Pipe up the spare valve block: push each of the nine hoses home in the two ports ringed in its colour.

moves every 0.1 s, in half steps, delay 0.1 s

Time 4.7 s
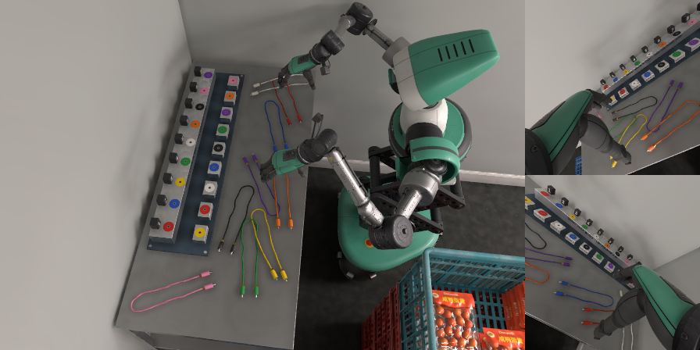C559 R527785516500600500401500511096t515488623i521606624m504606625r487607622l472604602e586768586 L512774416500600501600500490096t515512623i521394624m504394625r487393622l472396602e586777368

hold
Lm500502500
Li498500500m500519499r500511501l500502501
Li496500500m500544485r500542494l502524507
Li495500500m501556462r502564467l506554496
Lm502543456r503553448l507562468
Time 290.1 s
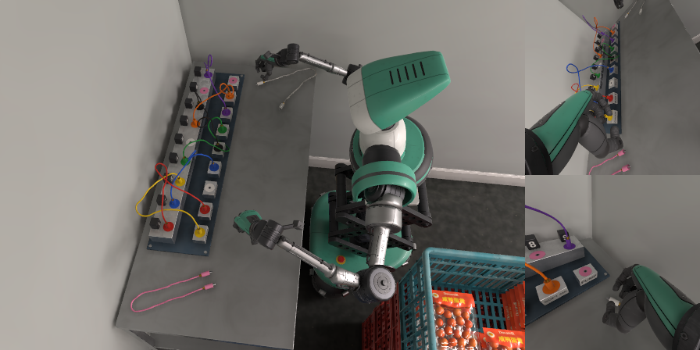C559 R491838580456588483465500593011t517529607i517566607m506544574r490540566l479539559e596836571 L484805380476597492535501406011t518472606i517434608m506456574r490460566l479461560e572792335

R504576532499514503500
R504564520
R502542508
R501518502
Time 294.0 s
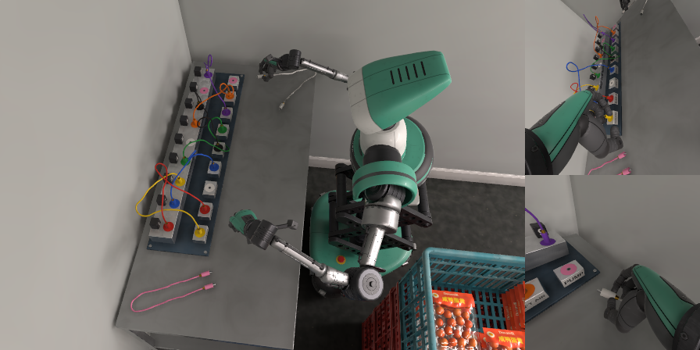C559 R494836580455588485467499594002t518535606i518558608m507545562r490542556l478542551e599838570 L475807383482598496533502406011t518472606i517434608m506456574r490460566l479461560e559801341

R515426441505484488500t501514493i503486491 L432514526502506487500
R516440434506476483500t502517491i504483489r500501500 L450510521501504490500
R512452434510470481500t502519488i504481486 L472506511502502495500
R507462434512468480500t503522486i505478484e464452529
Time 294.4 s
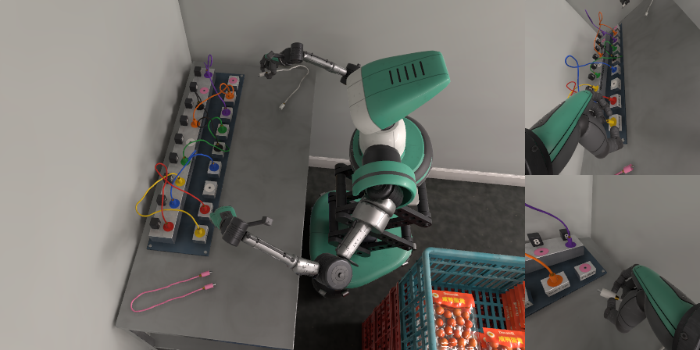C559 R497824567469594484450499587002t518535606i518558608m507545562r490543556l478542550e591831575 L466810387489599498531501405011t518472606i517434608m506456574r490460566l479461560e545804350

R503470435512468480500t503524484i506476482e468434536
R499474436513468482500t503526481i506475479e471422539
R497476437513468482500e467424532
R495478437514470483500e457438517
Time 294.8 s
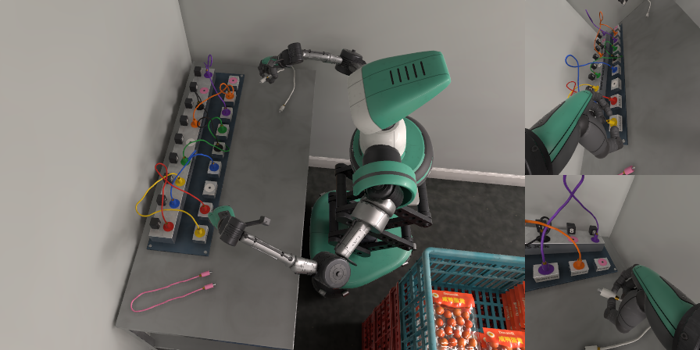C559 R497819554486598489432499573001t518535606i518558608m507545562r490543556l478542550e584816582 L466810387489599498531501405011t518472606i517434608m506456574r490460566l479461560e545804350

R492480436515470482500e445454503
R488480433516468484500e436466492
R488480433517468486500e434472484
R486480434518470488500t503524483i506475480e437472480
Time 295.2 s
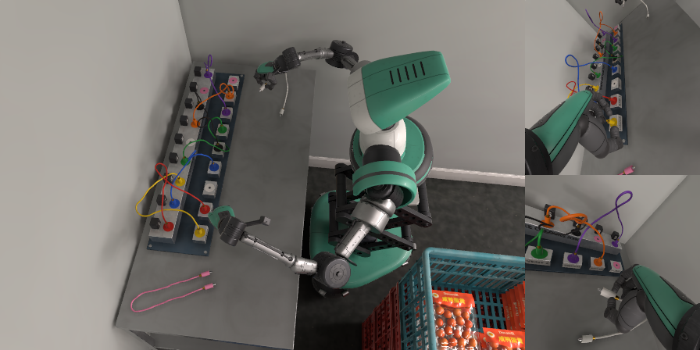C559 R496815540499600500417499556001t518536606i518558608m507545562r490543556l478542550e571808581 L466810387489599498531501405011t518472606i517434608m506456574r490460566l479461560e545804350

R484482434517470490500t502522486i505477483e437470478 L500498500
R482482435517470490500t501518489i504481486m500501499r500501499l500501499e438466475
R480484435520470491500t501514492i504484489m500501498r500501498e442462473
R479482436521470493500t501511494i503486491m500500499r500501499e448456472
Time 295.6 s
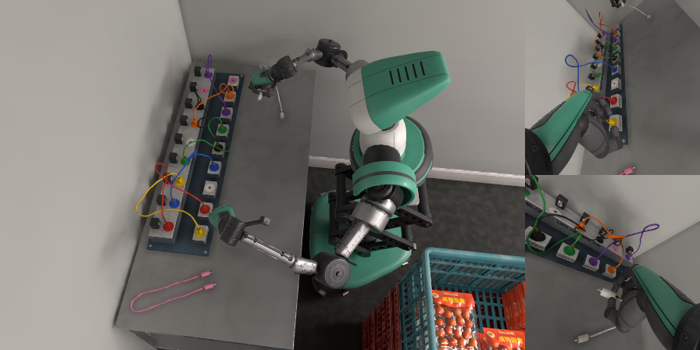C559 R492811526504599516407498536002t518535606i518558608m507546561r490544555l478542550e557801576 L466810387488599498531501405011t518472606i517434608m506456574r490460566l479461560e545804350

R478484435521468493500l500500501e451454470
R475484438519468494500e454452466
R472484440520470496500t501514493i503486490m500500501r500499501e456452465
R466486443521470497500t501517491i504483488e462446464
